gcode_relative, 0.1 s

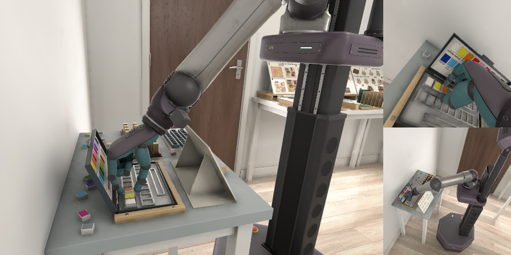R 637 57 30, 1 1 -100, 96 -27 1, 9, tips 15 28 124, 16 61 125, 6 43 71, -10 41 64, -22 39 57. Base. Camera 774 505 300, -52 -81 -28, -85 53 5

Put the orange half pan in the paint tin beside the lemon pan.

G91 G1 X-0.6 Y-0.2 Z0.7 A0.0 B0.0 C0.0 S15.2
M100 (thumb) 0.0 -2.0 -0.3
M100 (index) -0.6 1.8 -0.5
